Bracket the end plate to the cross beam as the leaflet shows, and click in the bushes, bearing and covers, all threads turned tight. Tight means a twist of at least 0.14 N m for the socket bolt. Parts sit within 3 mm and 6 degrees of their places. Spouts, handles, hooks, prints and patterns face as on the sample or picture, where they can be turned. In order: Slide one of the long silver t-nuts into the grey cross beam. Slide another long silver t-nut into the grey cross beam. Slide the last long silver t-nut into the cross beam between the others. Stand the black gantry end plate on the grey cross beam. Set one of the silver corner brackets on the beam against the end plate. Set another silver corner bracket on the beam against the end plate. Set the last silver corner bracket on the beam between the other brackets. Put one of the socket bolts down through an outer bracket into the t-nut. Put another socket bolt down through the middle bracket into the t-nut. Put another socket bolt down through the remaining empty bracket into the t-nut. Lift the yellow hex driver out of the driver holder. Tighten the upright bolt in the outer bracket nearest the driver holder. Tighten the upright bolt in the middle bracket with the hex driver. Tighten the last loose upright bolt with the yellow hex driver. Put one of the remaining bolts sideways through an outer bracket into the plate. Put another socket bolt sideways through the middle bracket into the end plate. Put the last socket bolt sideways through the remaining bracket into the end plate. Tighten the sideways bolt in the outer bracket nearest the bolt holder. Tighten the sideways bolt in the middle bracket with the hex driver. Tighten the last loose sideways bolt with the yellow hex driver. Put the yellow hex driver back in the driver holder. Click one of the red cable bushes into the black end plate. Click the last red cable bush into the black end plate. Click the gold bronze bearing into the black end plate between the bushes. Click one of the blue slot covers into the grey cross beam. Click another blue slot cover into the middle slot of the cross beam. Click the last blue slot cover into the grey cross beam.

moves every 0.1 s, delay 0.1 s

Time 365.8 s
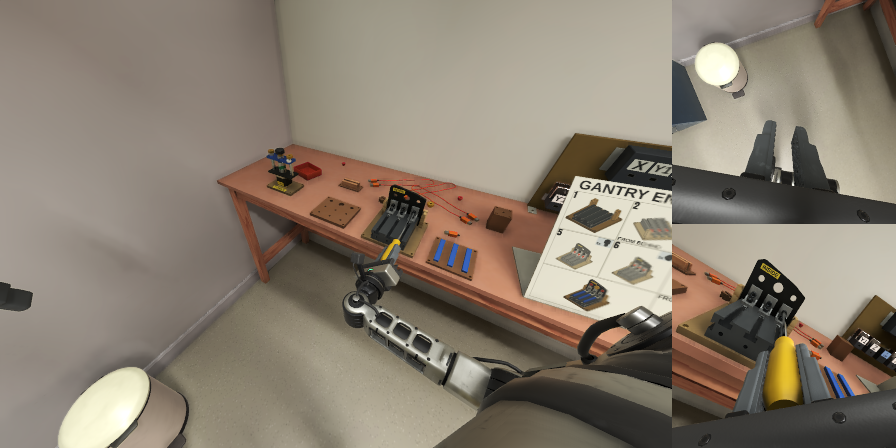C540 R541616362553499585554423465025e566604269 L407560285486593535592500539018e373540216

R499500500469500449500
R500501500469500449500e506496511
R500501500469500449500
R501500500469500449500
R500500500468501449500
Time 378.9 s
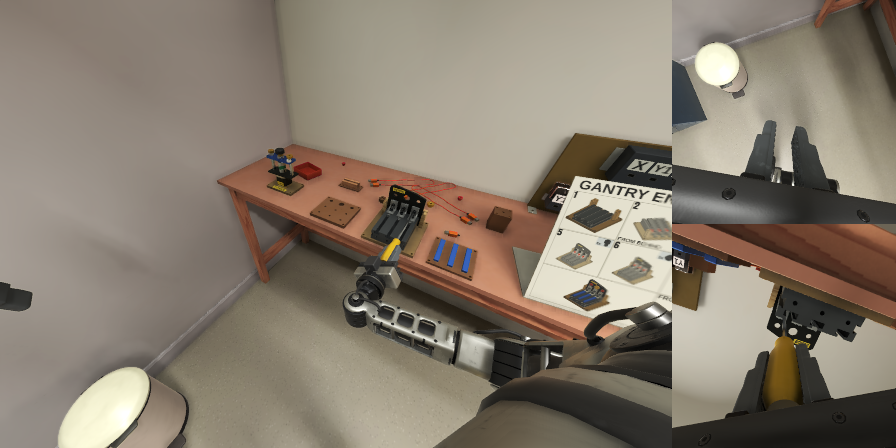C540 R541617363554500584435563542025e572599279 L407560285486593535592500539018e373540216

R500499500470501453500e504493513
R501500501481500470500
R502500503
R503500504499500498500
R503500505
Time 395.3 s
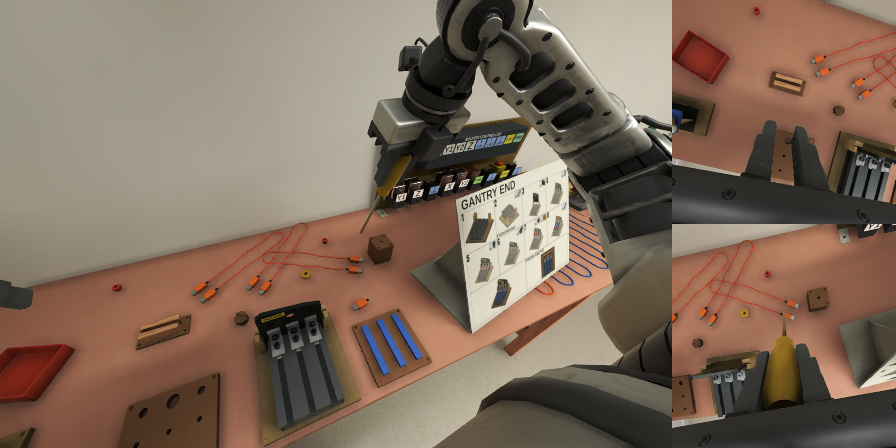C540 R522547335485593535592500539026e592534315 L407559286486593534592500539018e374540217

L500500498 B513500485
R499499499 L499500497 B506500494
L500499498
hold
L500500500
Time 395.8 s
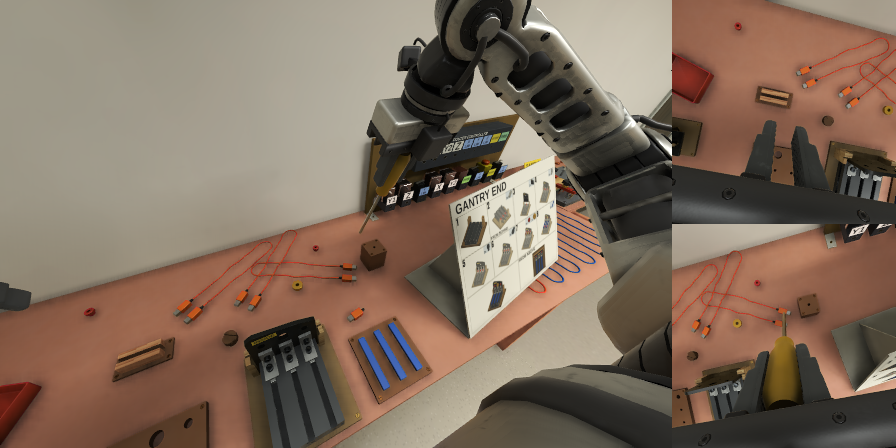C540 R522547335485593535592500539026e592534315 L407559285486593535592500539018e373540216

hold
hold
hold
R501502505498502500500
R502506512495506500500e501497500
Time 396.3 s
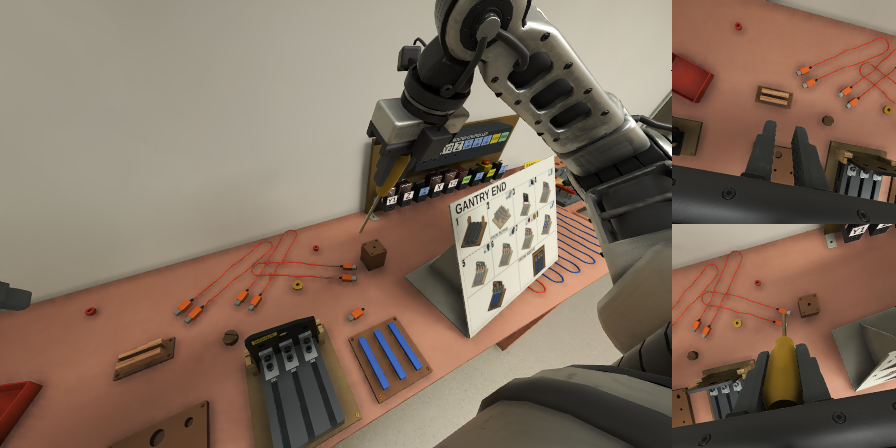C540 R522547335485593535592500539026e592534315 L407559285486593535592500539018e374540217

R505512522491511499500e501495500
R507516532488515499500e499493501 Le500497499
R509520540485519498500e493490504 Le500497499
R509522545484522498500e487489508 Le500502501
R509522542486521497500e481494511
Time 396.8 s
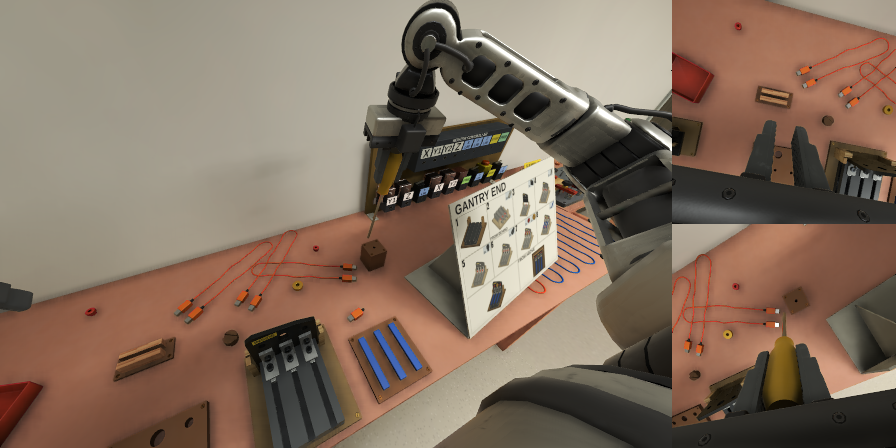C540 R525555351494599516599504513026e590531316 L407560285486593535592500539018e373540216

R507522534488517497500e482501510
R504521522492511497500
R502519512496506498500
R501513505
R500508501500501500500
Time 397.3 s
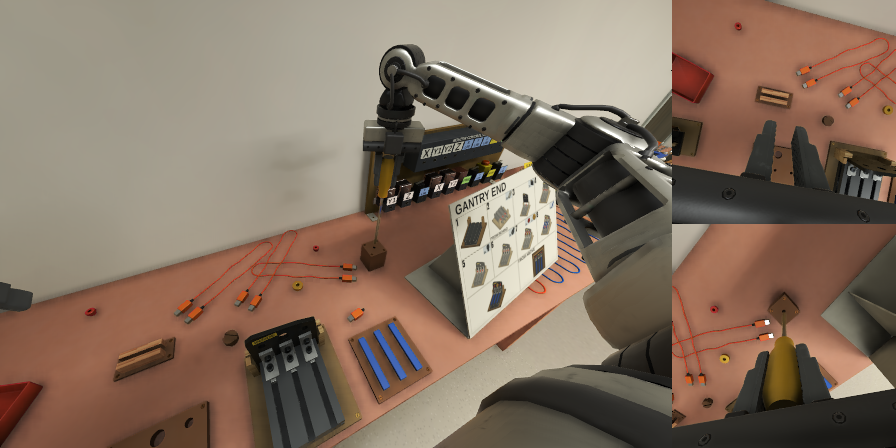C540 R528566364500600500599500490026e583531321 L407560285486593535592500539018e374540216

hold
R500501500
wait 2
R500501499
R500502499
R500504500
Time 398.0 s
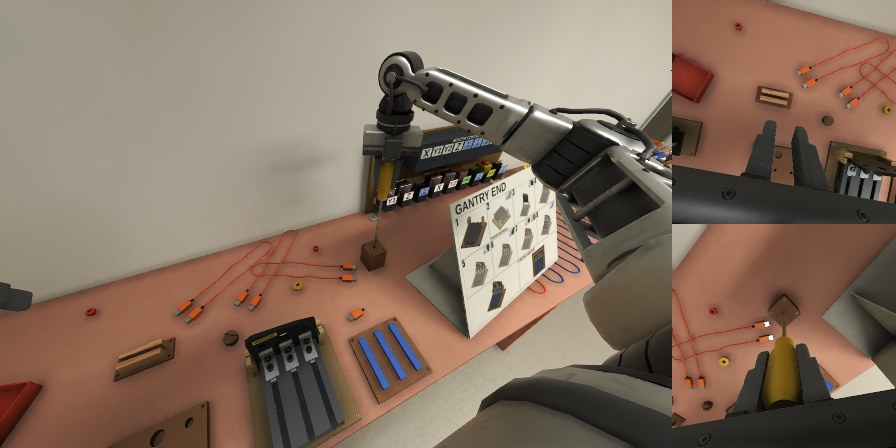C540 R528568364500600500599500489026e583532321 L407560285486593535592500539018e373540216

R500506500
R500506500
R500504500
R500502500
hold
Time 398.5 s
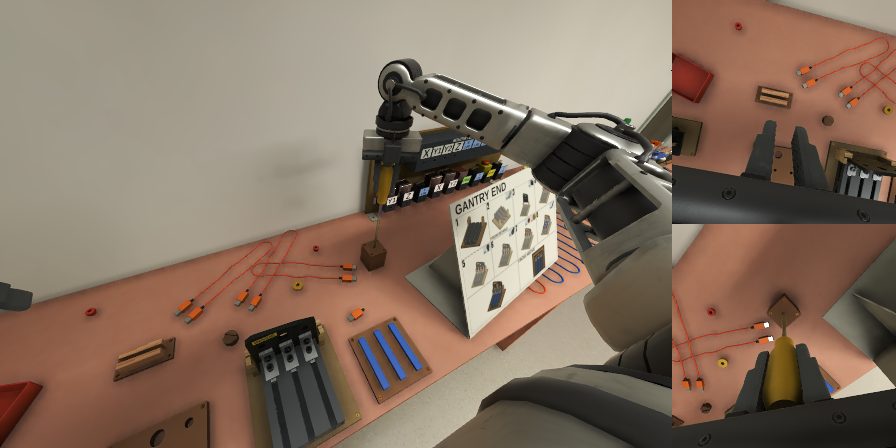C540 R528571364500600500599500489026e583533320 L407560285486593535592500539018e373540216

hold
hold
R500502500
R500505500
R500510500
R500514500
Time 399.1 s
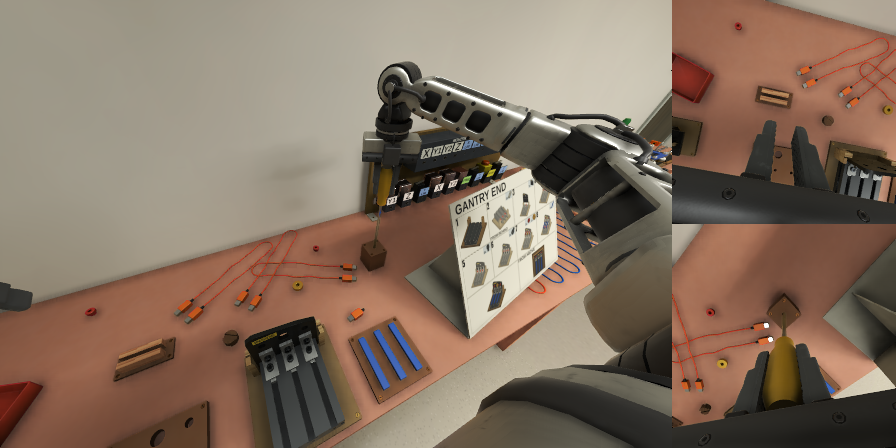C540 R528572364500600500599500489026e583534320 L407560285486593535592500539018e373540216

R500517500
R501519500
R501519500
R500518500
R500515500500500500500
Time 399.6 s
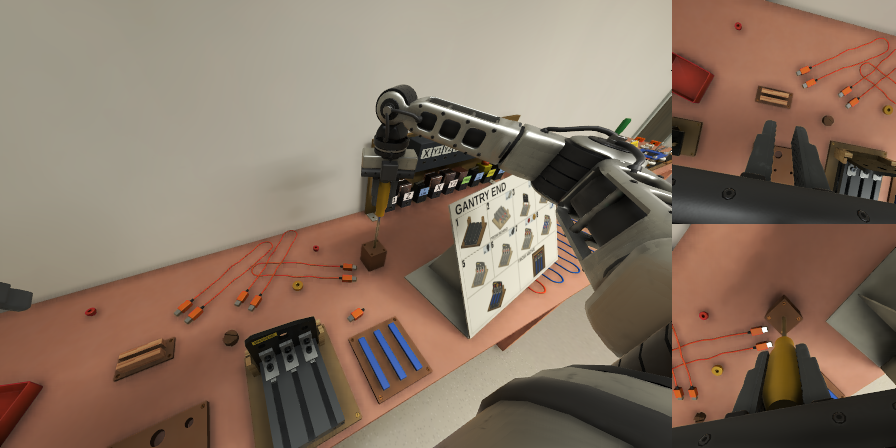C540 R528581364500600500599500489026e585537320 L407560285486593535592500539018e373540216

R500511500
R500506500
R500504499
hold
hold
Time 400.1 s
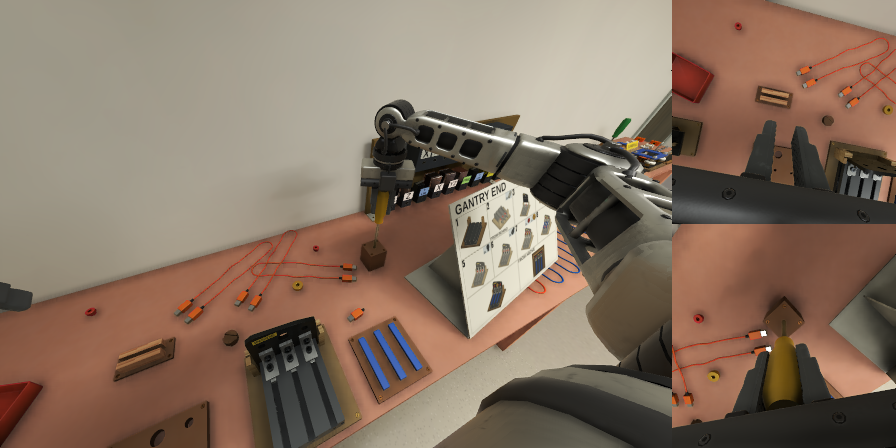C540 R528586364500600500599500489026e585539319 L407560285486593535592500539018e373540216

hold
R500499500500500500519 L498502502501496499512
L495505504502490499500
R500497500 L490511506504480497500
R500494500 L486516509506471496500
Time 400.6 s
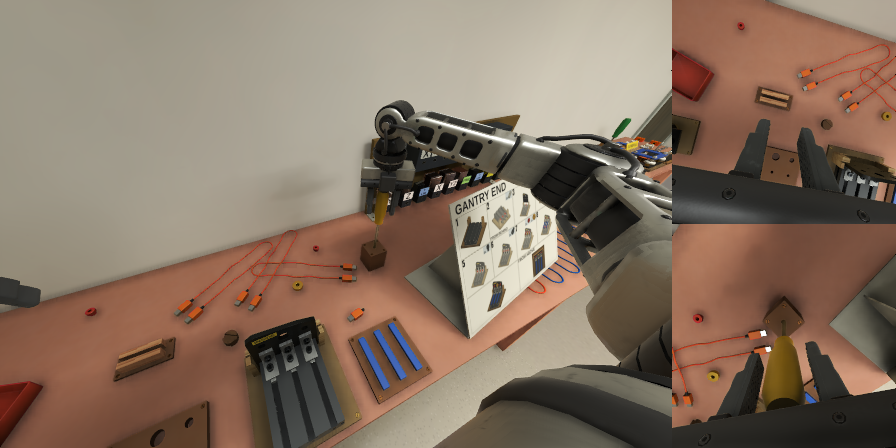C540 R528586364500600500599500489045e585539319 L406561286484592535589498546030e374541217

R500486500 L482520512507464495500
R499478500 L480522514509460495500
R499469499501499500500 L479522514511458495500
R499464495502497501500 L479522514513458495500
R497466485505493502500 L480523514515458495500
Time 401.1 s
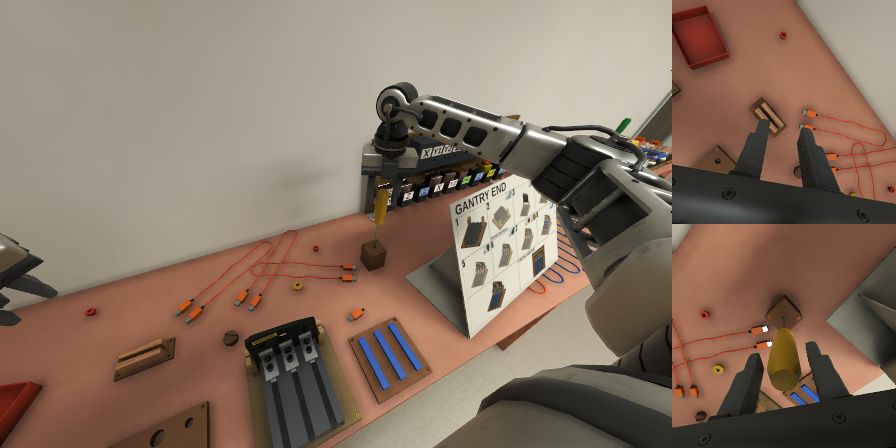C540 R528577364500600501599500490045e584536320 L397571293469589533542482589030e375546219

R495472475509488502500 L480522513516458496500
R492479463513481503500 L480522513517459496500
R490484455516477504500 L479522514519460496500
R491488454517477503500 L479522514520461497500e505514508
R491491460515480501500e517495486 L480522514521461497500e505511509
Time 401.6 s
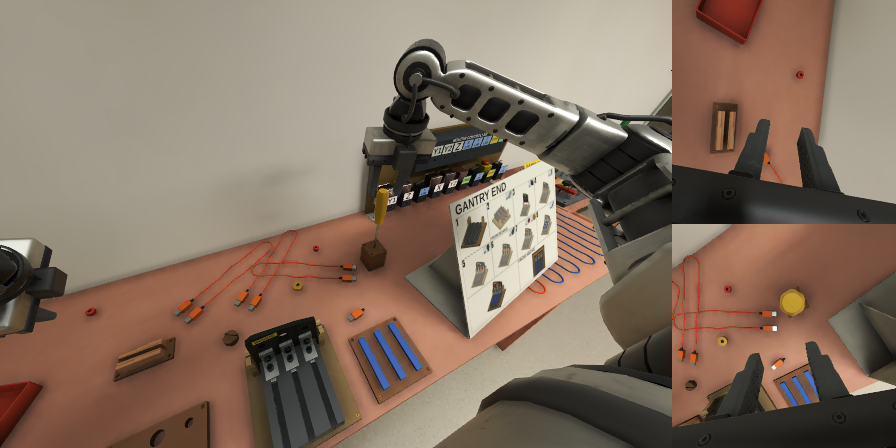C540 R525563348492598519598504517045e593532314 L386583300453584528469454583030e377555223

R493494471511486501500 L480521514523462498500e504506509
R495496482506491501500 L480522514524463498500e504504510
R498499492502496500500 L480522514526464499500e504504511
L480522514527464499500e504501513
L480522514528465499500e504498515
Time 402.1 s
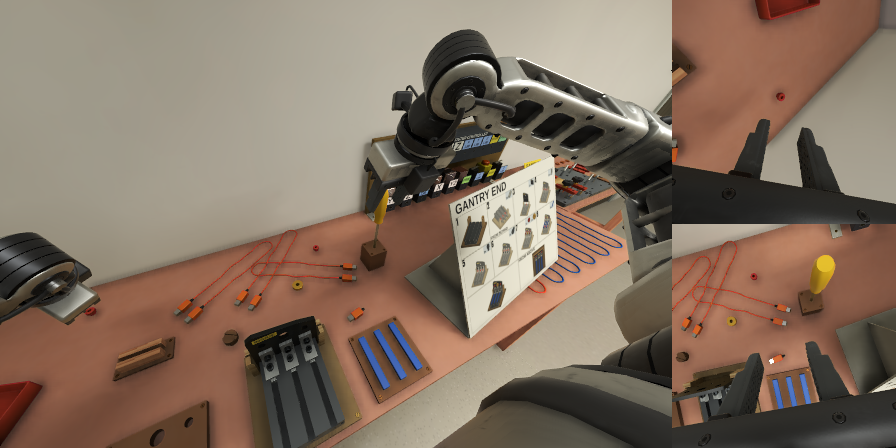C540 R522559335485593534592500540045e599530310 L375595308438575523428434519030e380558229

R500500500500500500500 L480521513529466500500e505498517
L481521513530467501500e506498519
L480521514531468501500e507496521
L480521514532470501500e509497524
L481522513533471502500e511497524
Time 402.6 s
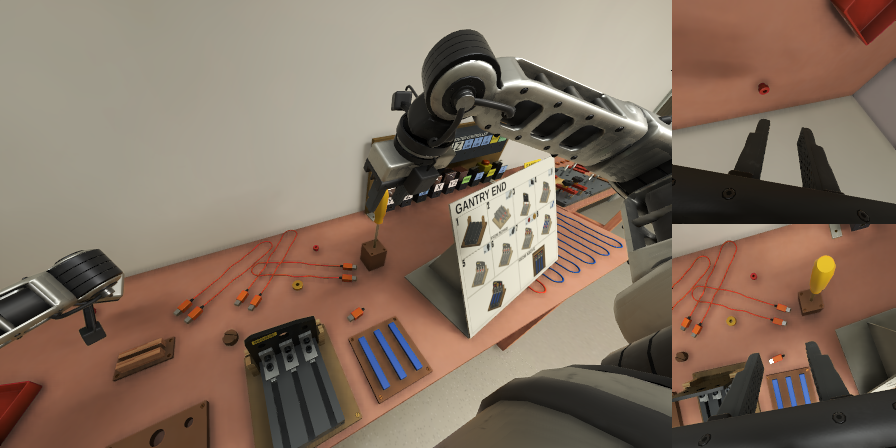C540 R522559335485593534592500540045e599530310 L364607315425563517440445441030e383557239

L481522513533472503500e514498526
L481522513532474503500e517500527
L483522510526480502500e517503524
L486520507519486501500e516504519
L490515504511492501500e512504513
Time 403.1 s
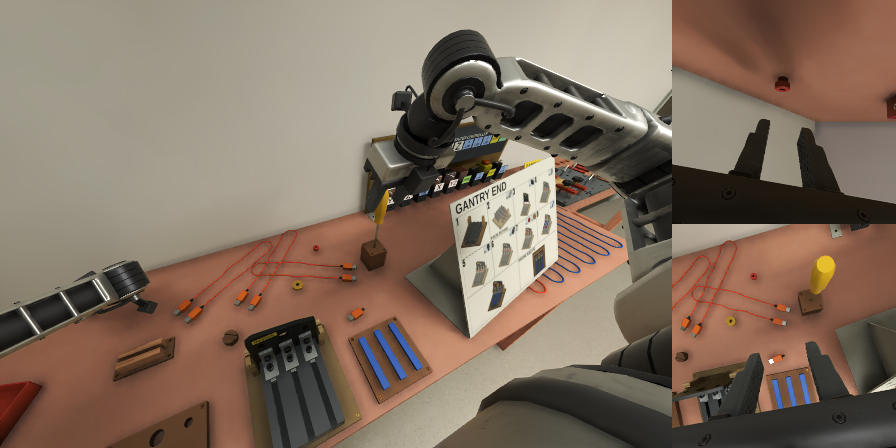C540 R522559335485593534592500540045e599530310 L354619322415552511481490402030e391557252

L494510502505496500500e508503508
Le503501503
hold
L501501499
hold
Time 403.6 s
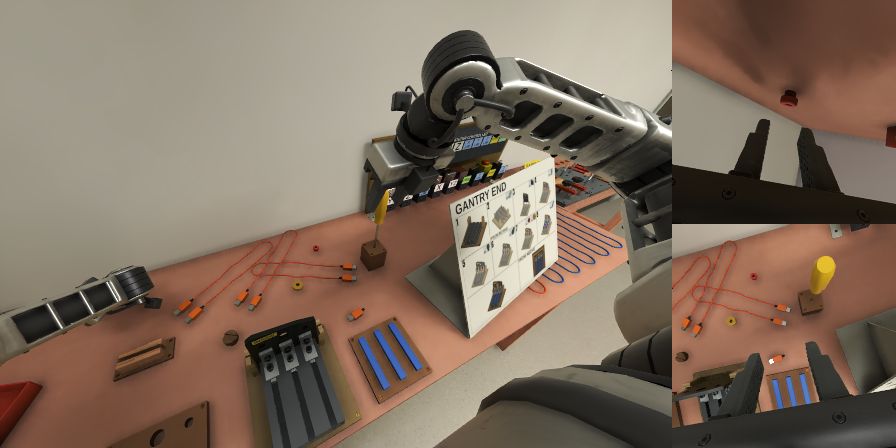C540 R522560335485593534592500540045e599530310 L350623323414550510489500401030e395559256

hold
hold
L506496500499500497530e497492501
L513491499499500494500e492484499
L525483498499500488500e486478494
L536478496498500482500e483476488
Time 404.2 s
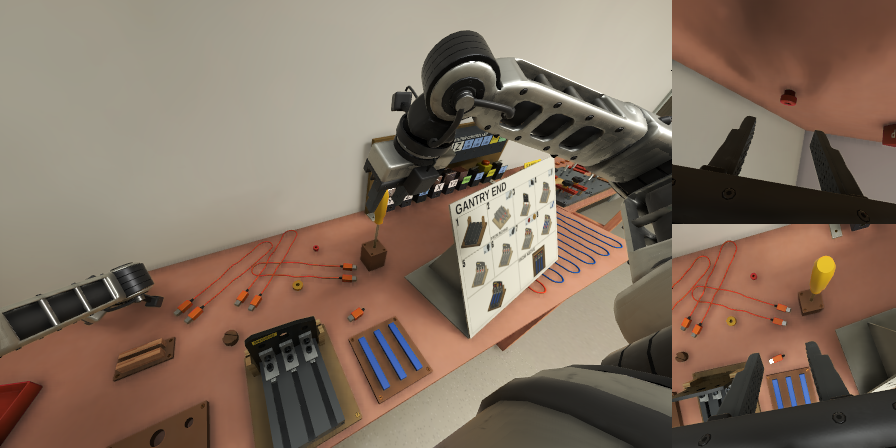C540 R522560335485593534592500540045e599530310 L353622323416554510489500401060e393555256

L542474496498500479500
L541474496498500479500
L532480497498500484500
L520487498499500490500
L509495499499500495500
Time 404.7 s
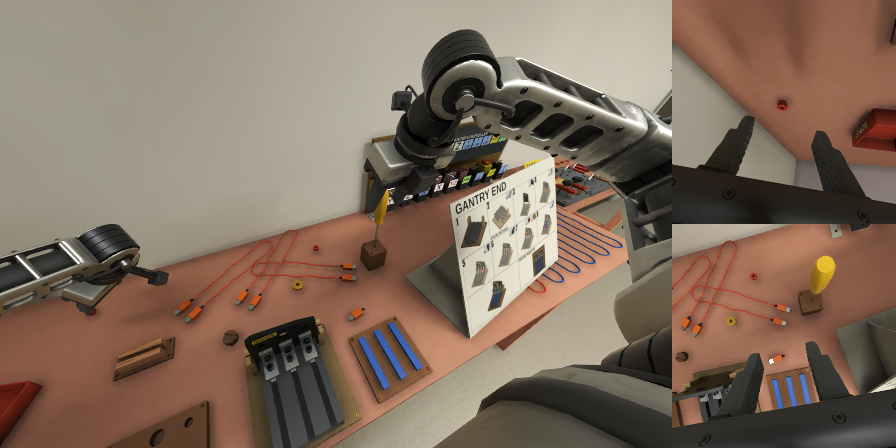C540 R522559335485593534592500540045e599530310 L372610321438578508488500401060e386545251

hold
hold
L496502501500500503470
L489505502501500506500
L479511502501500511500
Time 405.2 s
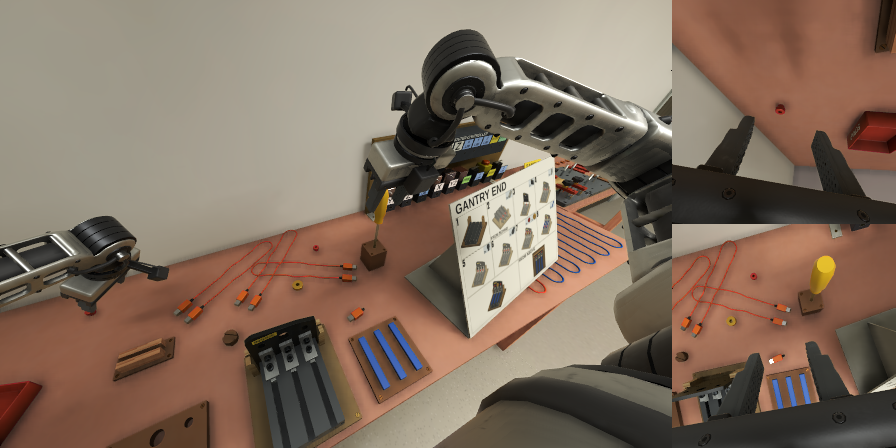C540 R522559335485593534592500540045e599530310 L374608321440580507488500401051e386544251

L470516503502499516500
L463520504502499520500
L461520504502500520500
L467520503502500516500
L476518502502500512500e514513511
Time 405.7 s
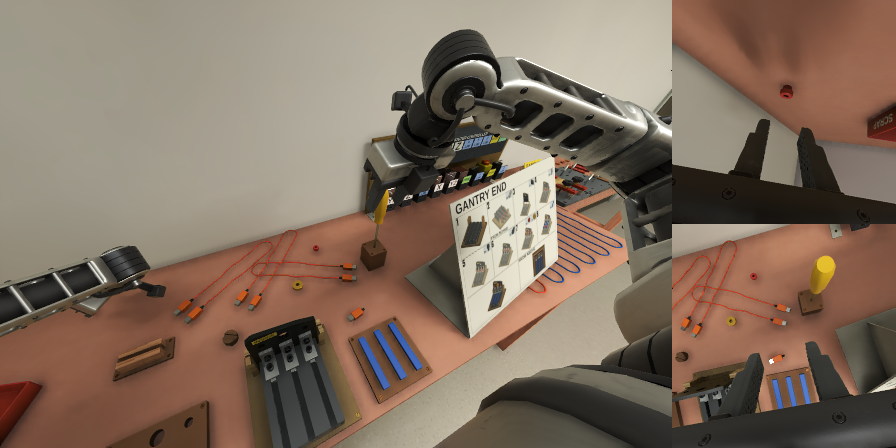C540 R522559335485593534592500540045e599530310 L358617323420560508489500401030e391551255

L486514502501500507500e512506510
L492508502e507502506
L497504500
hold
hold
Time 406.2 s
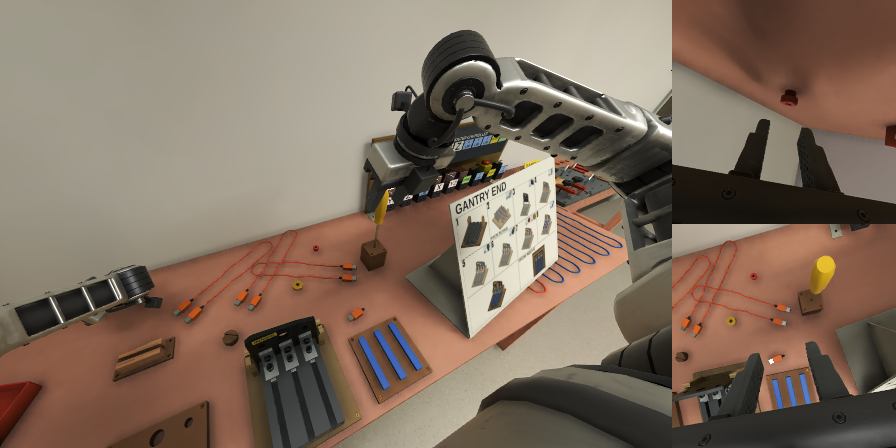C540 R522560335485593534592500540045e599530310 L350623323414550509490500401030e396555259

hold
L499502500
L498504501500501500500
L496508501
L494511501
L494512501
